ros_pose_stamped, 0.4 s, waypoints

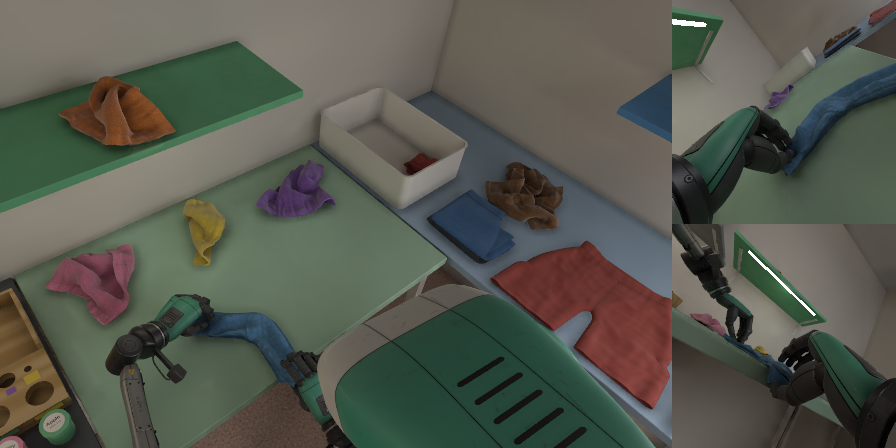R 402 -61 7, 90 -7 -43, 43 -4 90, 34, tips 15 22 124, 21 71 125, 4 72 125, -13 70 122, -28 72 109. L 613 16 21, 15 -49 -86, -27 82 -51, 5, tips 15 -37 124, 21 -57 126, 4 -57 126, -13 -57 122, -28 -60 109. Base. Camera 9 265 1015, 48 -50 -72, -65 -75 9
right_pose: {position: {x: 0.4020, y: -0.0608, z: 0.0074}, orientation: {x: 0.622, y: 0.575, z: 0.364, w: 0.389}}
right_gripper: {position: 0.0341}
right_thumb: {thumb_x: 0.0153, thumb_y: 0.0221, thumb_z: 0.1245}
right_index: {index_x: 0.0211, index_y: 0.0706, index_z: 0.1255}
right_middle: {middle_x: 0.0039, middle_y: 0.0717, middle_z: 0.1253}
right_ring: {ring_x: -0.0128, ring_y: 0.0702, ring_z: 0.1216}
right_little: {little_x: -0.0277, little_y: 0.0721, little_z: 0.1092}
left_pose: {position: {x: 0.6126, y: 0.0163, z: 0.0214}, orientation: {x: -0.150, y: 0.952, z: -0.263, w: 0.039}}
left_gripper: {position: 0.0048}
left_thumb: {thumb_x: 0.0150, thumb_y: -0.0371, thumb_z: 0.1241}
left_index: {index_x: 0.0210, index_y: -0.0571, index_z: 0.1256}
left_middle: {middle_x: 0.0040, middle_y: -0.0567, middle_z: 0.1256}
left_ring: {ring_x: -0.0126, ring_y: -0.0574, ring_z: 0.1219}
left_little: {little_x: -0.0278, little_y: -0.0597, little_z: 0.1093}
base: {forward: 0.0000, left: 0.0000, turn_left: 0.000}

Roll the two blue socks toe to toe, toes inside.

right_pose: {position: {x: 0.3995, y: -0.0611, z: 0.0085}, orientation: {x: 0.623, y: 0.577, z: 0.360, w: 0.386}}
right_gripper: {position: 0.0205}
right_thumb: {thumb_x: 0.0154, thumb_y: 0.0292, thumb_z: 0.1245}
right_index: {index_x: 0.0210, index_y: 0.0627, index_z: 0.1255}
right_middle: {middle_x: 0.0039, middle_y: 0.0638, middle_z: 0.1253}
right_ring: {ring_x: -0.0127, ring_y: 0.0618, ring_z: 0.1216}
right_little: {little_x: -0.0278, little_y: 0.0642, little_z: 0.1092}
left_pose: {position: {x: 0.6128, y: 0.0161, z: 0.0199}, orientation: {x: -0.151, y: 0.952, z: -0.263, w: 0.038}}
left_gripper: {position: 0.0081}
left_thumb: {thumb_x: 0.0150, thumb_y: -0.0334, thumb_z: 0.1251}
left_middle: {middle_x: 0.0040, middle_y: -0.0567, middle_z: 0.1257}
left_ring: {ring_x: -0.0126, ring_y: -0.0573, ring_z: 0.1219}
